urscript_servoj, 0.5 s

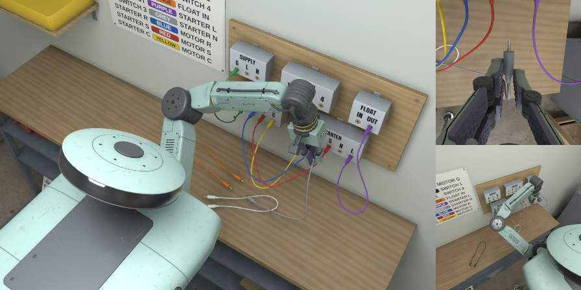R joints -34 114 56 104 -116 -98 -83, 607 -226 329, 16 -24 -96, -1 -97 25, 11. Torso joints 620. Base. Camera -238 -488 1410, 52 37 -77, 56 -83 -1
servoj([-0.5850, 1.9924, 0.9831, 1.8092, -2.0289, -1.7130, -1.4526])
rq_move(232)
set_torso([0.620])
set_base([0.000, 0.000, 0.0000])

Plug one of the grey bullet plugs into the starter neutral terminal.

servoj([-0.4803, 1.9570, 1.1591, 1.7651, -1.9027, -1.6692, -1.4280])
rq_move(255)
set_torso([0.621])
